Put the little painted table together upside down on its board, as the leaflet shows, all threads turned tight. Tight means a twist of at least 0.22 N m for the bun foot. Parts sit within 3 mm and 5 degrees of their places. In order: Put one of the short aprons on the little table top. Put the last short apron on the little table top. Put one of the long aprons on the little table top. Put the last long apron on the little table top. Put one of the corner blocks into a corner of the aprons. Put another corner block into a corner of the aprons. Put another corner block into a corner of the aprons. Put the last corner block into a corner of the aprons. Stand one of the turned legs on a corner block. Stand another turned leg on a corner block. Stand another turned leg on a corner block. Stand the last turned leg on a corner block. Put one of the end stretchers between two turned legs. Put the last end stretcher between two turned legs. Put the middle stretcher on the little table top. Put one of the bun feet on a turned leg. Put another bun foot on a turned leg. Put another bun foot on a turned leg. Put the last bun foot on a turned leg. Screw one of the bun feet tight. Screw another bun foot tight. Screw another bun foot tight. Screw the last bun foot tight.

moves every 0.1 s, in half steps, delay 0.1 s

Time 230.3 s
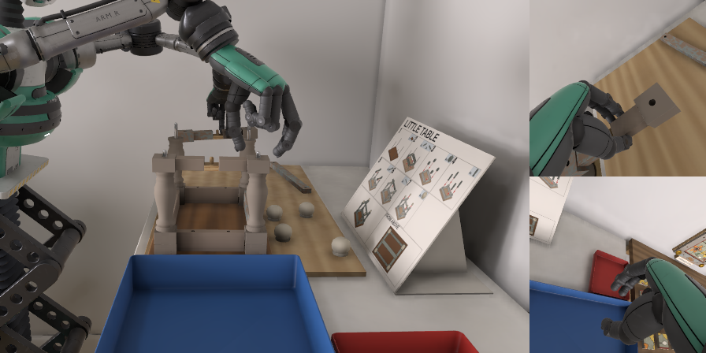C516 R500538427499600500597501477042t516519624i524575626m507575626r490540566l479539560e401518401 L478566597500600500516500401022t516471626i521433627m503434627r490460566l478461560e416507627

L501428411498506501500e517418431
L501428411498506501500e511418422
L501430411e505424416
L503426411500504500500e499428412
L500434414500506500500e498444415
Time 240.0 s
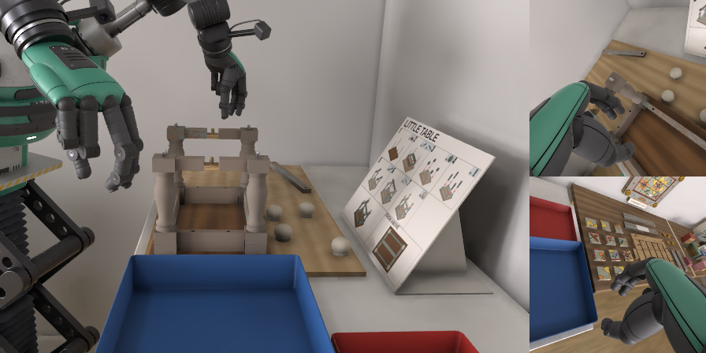C516 R458538383500600501583501445042t516519624i524575626m507575626r490540566l479539560e356518393 L484542521497600501470499405042t515482625i524425626m506425626r490460566l478461560e442479572

L516494550500512500500
L527492578499518498500
L536490598499524498500e480496591
L538488606499526498500e474500596
L537486604499526498500e471508595
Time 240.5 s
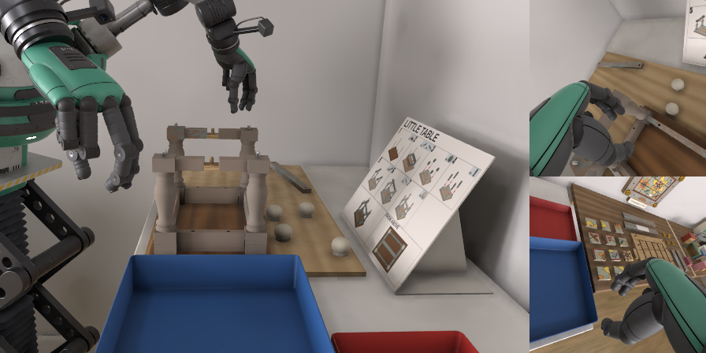C516 R458538383500600501583501445042t516519624i524575626m507575626r490540566l479539560e356518393 L490540536497600501458499409039t515480625i524426626m506426626r490460566l478461560e440478587

L537488604501526497500e469516591
L540494605501526497500
L540504605499526498500e473546590
L537514604499526498500e477566588
L536528602501524497500e477574579
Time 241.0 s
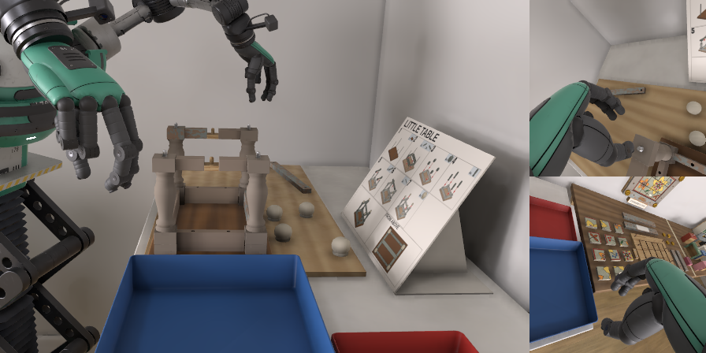C516 R457538383500600501583501445042t516519624i524575626m507575626r490540566l479539560e356518393 L501538564498600500437499422039t515480625i524426626m506426626r490460566l478461560e432484612

L534540599501522497500e475578569
L533552591501522497500e474578558
L531564587499520498500e470568549
L529572581499520498500e471554538
L527576578501518497500e474546530
